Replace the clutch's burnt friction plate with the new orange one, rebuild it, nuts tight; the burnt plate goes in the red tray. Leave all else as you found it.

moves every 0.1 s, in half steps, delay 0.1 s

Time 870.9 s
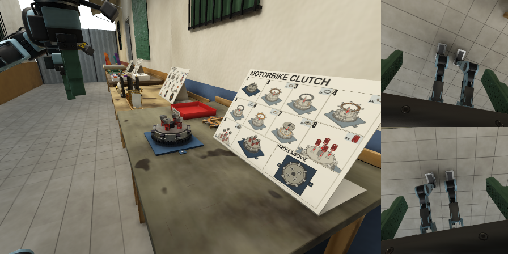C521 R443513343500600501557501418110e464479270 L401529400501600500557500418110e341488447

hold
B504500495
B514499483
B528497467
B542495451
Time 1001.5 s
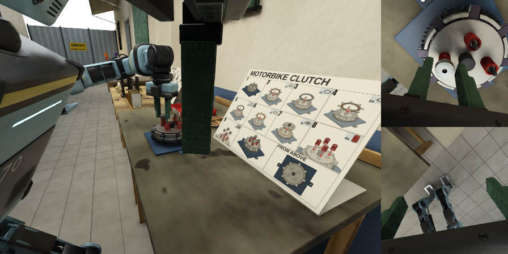C521 R501513266500600501486501401110e465493206 L476552413500600500584500446032e422511468

L500500500500614500500e502502500
L500500498500612500500
L500498500500612500500
L500500500500612500500
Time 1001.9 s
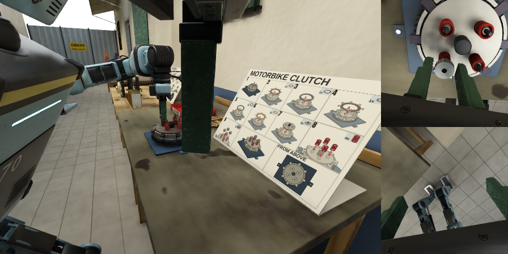C521 R501513266501600501486501401110e465493206 L476552413500600500516500401032e423512468

L500500500498614500500e498502502
L500500500498612500500
L500500500500612500500
L500500500500614500500
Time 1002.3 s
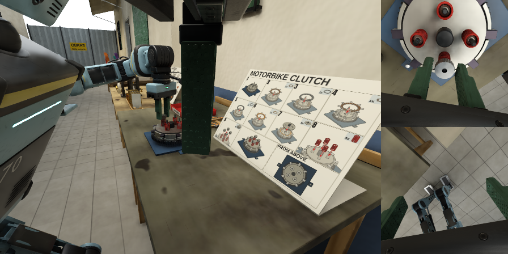C521 R501513266500600501486501401110e465493206 L476552413500600500437500422032e423513468

L500500500500612500500e498502502
L500500500500612500500
L500500500500612500500
L500502500498614500500
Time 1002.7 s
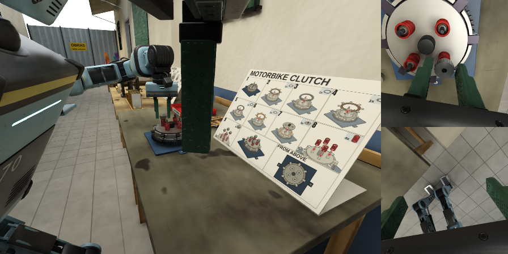C521 R501513266501600501486501401110e465493206 L476552413500600500400500495032e424514468

L500500500498614500500e500502500
L500500500500612500500
L500500500500612500500
L500500500500612500500
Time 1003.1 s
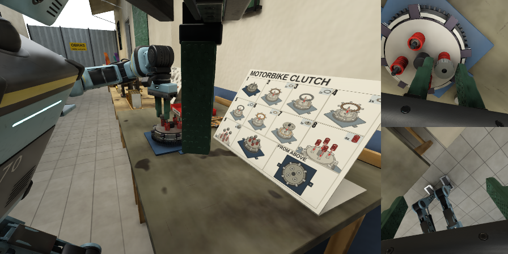C521 R501513266500600501486501401110e465493206 L476552413500600500429500571032e424516468

L500500500498612500500e500502500
L500500500498612500500
L500500500498612500500
L500500500500606500500
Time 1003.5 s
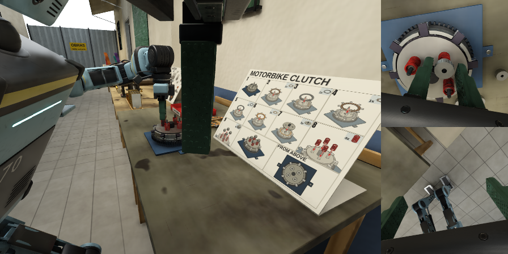C521 R501513266500600501486501401110e465493206 L476552413500600500505500600032e424517468

L500500500500566500500
L500500500500524500500
L500500500
L500500500500500500478
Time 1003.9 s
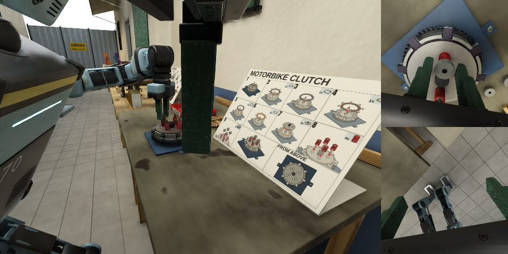C521 R501513266500600501486501401110e465493206 L476552413500600500544500590032e425519468

hold
hold
hold
L500500500500492500500e496494502
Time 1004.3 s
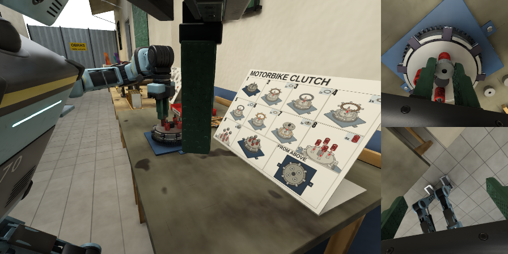C521 R501513266500600501486501401110e465493206 L476552413500600500544500590024e425519468

L500500500500452500500e498490500
L500500500500410500500
L500500500500392500500
L500500500502388500500
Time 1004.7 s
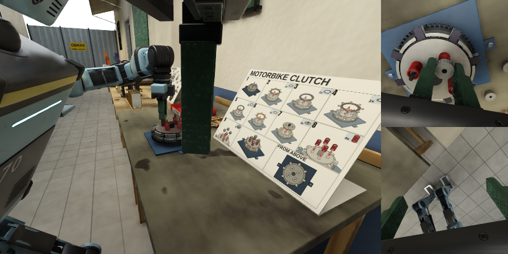C521 R501513266500600501486501401110e465493206 L476552413500600500501500600024e424517468

L500500500502388500500e496490502
L500500500502388500500
L500500500502386500500
L500500500502388500500
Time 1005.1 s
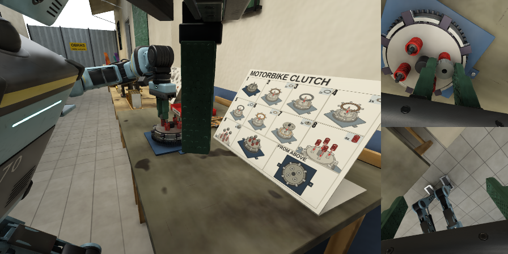C521 R501513266500600501486501401110e465493206 L476552413500600500427500568024e424516468

L500500500502388500500e502490498
L500500500502388502500
L500500500500386502500
L500500500500386502500e496492502
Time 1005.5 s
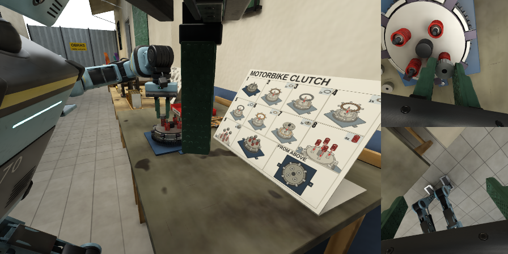C521 R501513266500600501486501401110e465494206 L476552413500600500400500491024e424515468

L500500500500388502500
L500500500500388502500
L500500500500386502500
L498500500502386502500e500492500
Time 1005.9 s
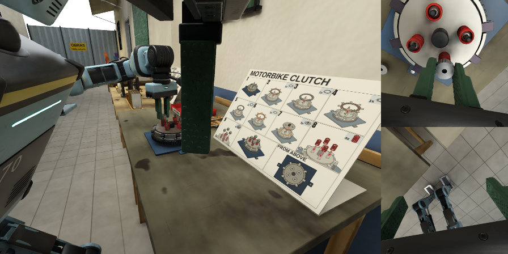C521 R501513266500600501486501401110e465493206 L476552413500600500440500420024e423514468

L498500500502388500500
L498500500500388500500
L500500500500388500500e498490500
L500500500500388500500
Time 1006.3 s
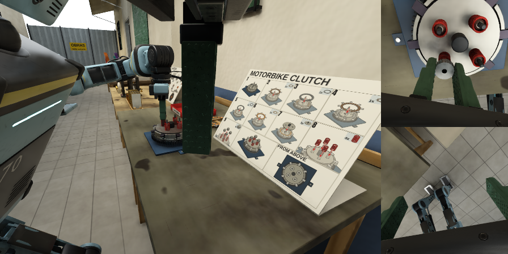C521 R501513266500600501486501401110e465493206 L476552413500600500519500402024e423513468

L500500500502386500500
L498500500502388502500
Re500500502 L498500500500388502500e498490500
L500500500500386500500
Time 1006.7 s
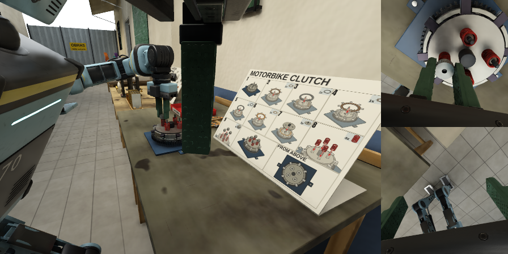C521 R501513266500600501486501401110e465493206 L476552413500600500586500448024e423512468

L500500500502386500500
L500500500502394502500
L500500500500434502500
L500500500500476500500
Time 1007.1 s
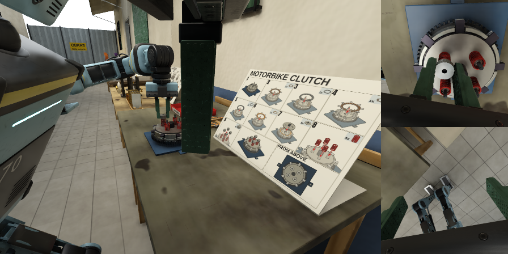C521 R501513266501600501486501401110e465493206 L476552413500600500597500524024e422510468

hold
hold
L500500500500500500510
L500500500500500500508
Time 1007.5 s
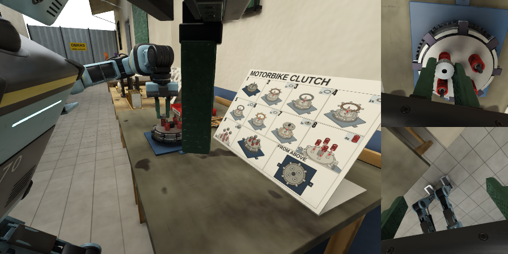C521 R501513266500600501486501401110e465493206 L476552413500600500596500528025e422510468

hold
hold
L500500500500508500500
L500500500500548500500e498494500
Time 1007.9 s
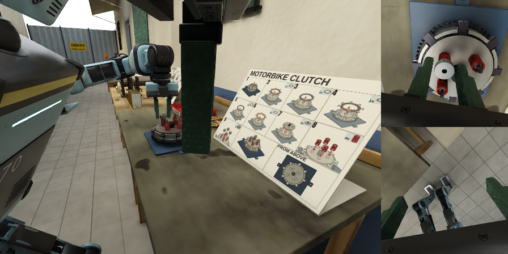C521 R501513266500600501486501401110e465493206 L476552413500600500596500527032e422510468

L500500500500588500500
L500500500500608500500
L500500500498612500500
L500500500498612500500
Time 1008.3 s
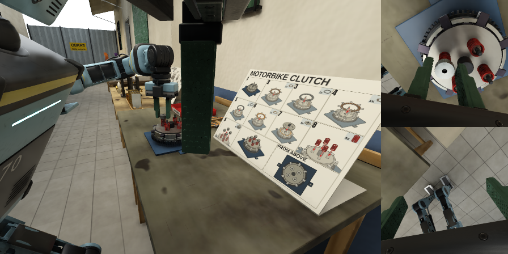C521 R501513266500600501486501401110e465493206 L476552413500600500593500464032e422510468

L500500500500612500500e504504500
L500500500500614500500
L500498500500614500500e502500500
L500500500500614500500
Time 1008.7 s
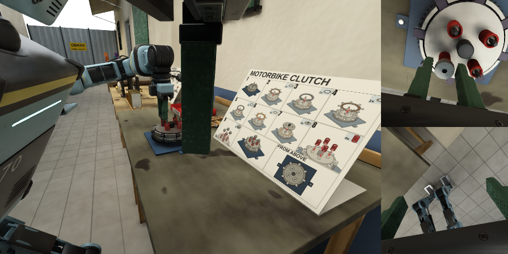C521 R501513266500600501486501401110e465493206 L476551413500600500536500407032e423512468

L500500500500612500500
L500500500498612500500
L500500500498614500500e500502500
L500502500500612500500
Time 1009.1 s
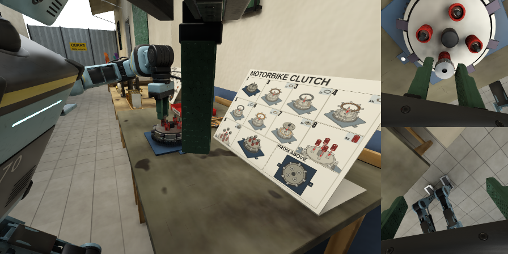C521 R501513266500600501486501401110e465493206 L476551413500600499454500411032e423514468

L500500500500612500500
L500500500500612500500
L500500500500612500500e502504500
L500500500500612500500
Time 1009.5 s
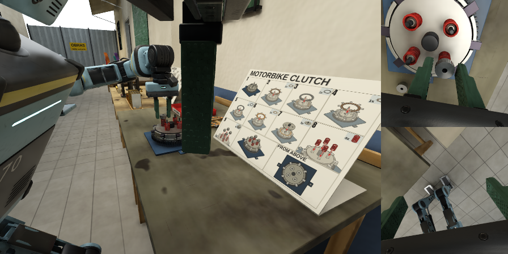C521 R501513266500600501486501401110e465493206 L476551414500600500403500474032e424515468

L500500500500614500500
L500500500498612500500e500502500
L500500500498612500500
L500500500500612500500
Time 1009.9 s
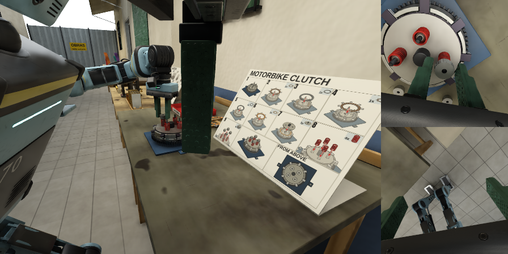C521 R501513266500600501486501401110e465493206 L476551413500600500416500554032e424516468

L500502500500614500500
L500500500498614500500e500504500
L500500500498612500500
L500498500500612498500
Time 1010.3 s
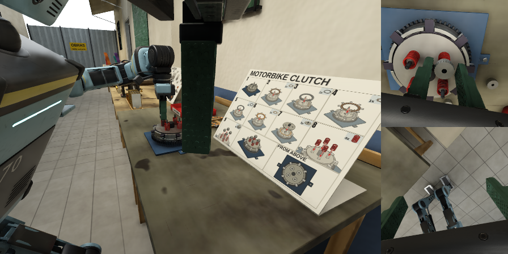C521 R501513266501600501486501401110e465493206 L476552414500600500484500599032e424517468

L500500498500604500500e502504500
L500500500500566500500
L500500500
hold
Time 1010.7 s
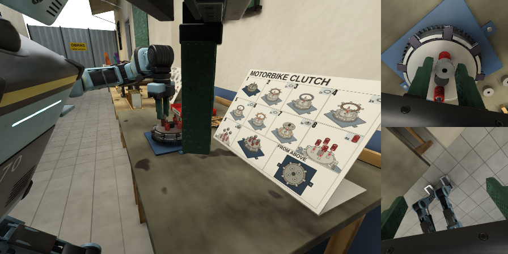C521 R501513266500600501486501401110e465493206 L476551413500600500544500590032e425518468

L500500500500500500478
hold
hold
hold
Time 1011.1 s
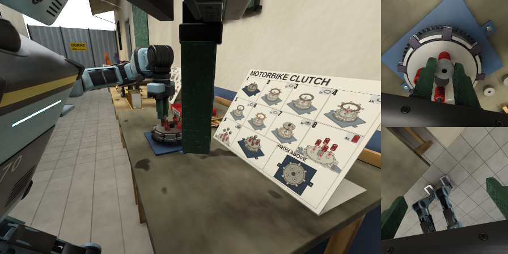C521 R501513266500600501486501401110e465493206 L476551413500600500544499590024e424518468

L500500500500492500500
L500500500500452500500
L500500500500412500500e498490500
L500500500500392500500
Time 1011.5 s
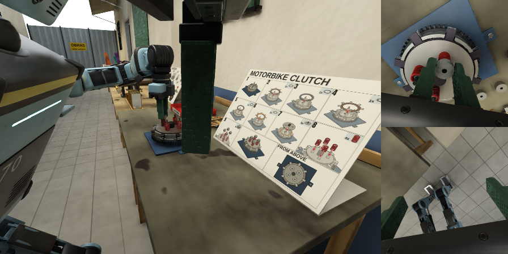C521 R501513266500600501486501401110e465493206 L476551413500600500522500598024e425518468

L500500500500388500500
L500500500500386500500
L500500500500386500500e498492500
L500500500502388500500
